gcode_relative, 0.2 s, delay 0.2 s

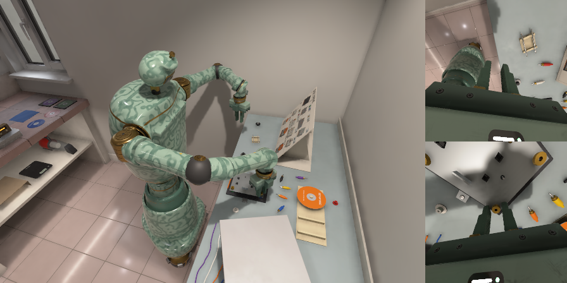R 586 -99 42, 0 0 -100, 63 77 0, 23. L 393 313 133, 1 0 -100, 91 -42 1, 21. Base. Camera 617 -753 857, -27 73 -63, 95 31 -5

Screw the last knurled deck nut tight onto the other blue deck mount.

T1 G91 G1 X0.4 Y0.2 Z0.3 A0.0 B0.0 C-21.0 S8.8
